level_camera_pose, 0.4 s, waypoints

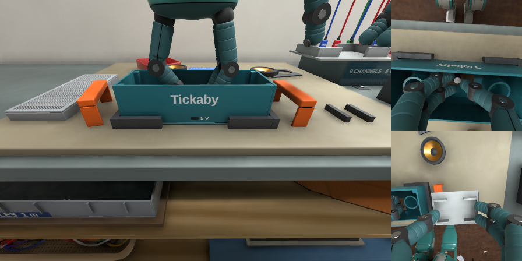R 168 5 208, 0 100 0, 100 0 0, 54, tips 0 -35 145, 12 36 146, -12 36 147. L -1 81 205, 1 100 -1, -100 1 -1, 6, tips 0 14 145, 12 -11 147, -12 -8 147. Base. Head 0 33. Camera 117, 0 55 83, 100 0 0
R542501302500600500600500500054t500500500i500500500m500500500 L500520301501600499400501499006t500500500i500500500m500500500 B500500500 E500500

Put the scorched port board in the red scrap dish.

R542501302500600500600500500039t500516496i500490498m500487498 L500520301501600500400501500000t500488496i500510496m500508496
